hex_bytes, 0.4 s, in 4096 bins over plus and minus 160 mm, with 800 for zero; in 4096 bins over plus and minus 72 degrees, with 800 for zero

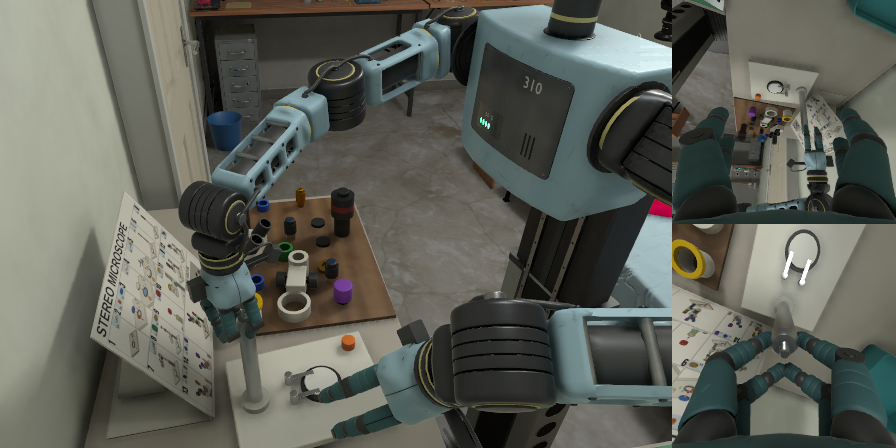R -151 587 531, 0 100 -1, 62 -1 -79, 19, tips 19 -17 131, 19 18 131, -19 5 126, -19 -4 126. L 63 464 337, -25 84 49, -89 0 -46, 112, tips 19 66 131, 19 -66 131, -19 -66 131, -19 66 131. Base. Camera 811, 1 59 81, 100 -1 0

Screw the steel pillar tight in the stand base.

81779F8018037F8AA6F72800800800800800800800800800800800800800800800800800800000800800800800800800800800800800800800800800800
